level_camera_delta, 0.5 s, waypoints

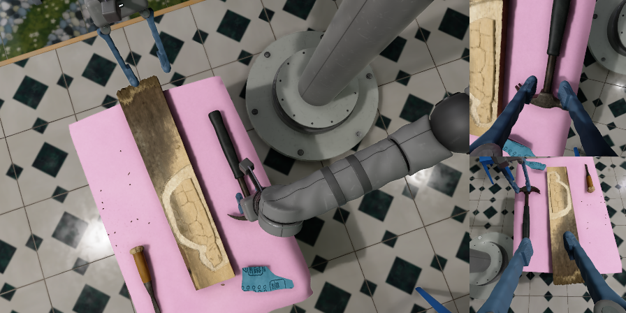R -175 698 253, 24 75 -61, -89 -8 -45, 54. L 40 904 1, -19 98 10, 92 14 37, 37. Camera 1453, 0 99 11, 100 0 0

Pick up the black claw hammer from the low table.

R500500500 L494555502500500499500
